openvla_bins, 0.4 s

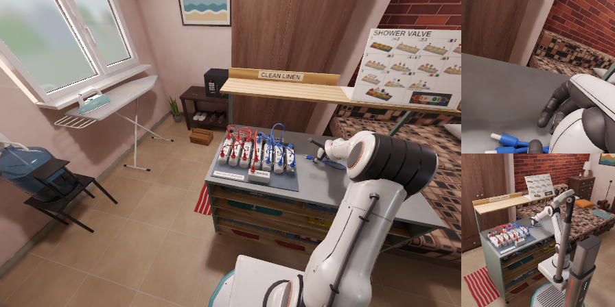R 538 24 947, -3 51 86, 71 -60 38, 11, tips 25 43 154, 25 90 157, 9 62 105, -14 57 94, -30 55 84. Base. Head 14 43. Camera 1541, 0 -73 -69

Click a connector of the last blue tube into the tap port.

128 128 128 128 129 128 14 128 131 129 129 124 128 128 128 128 128 128 128 128 128 128 128 128 128 128 128
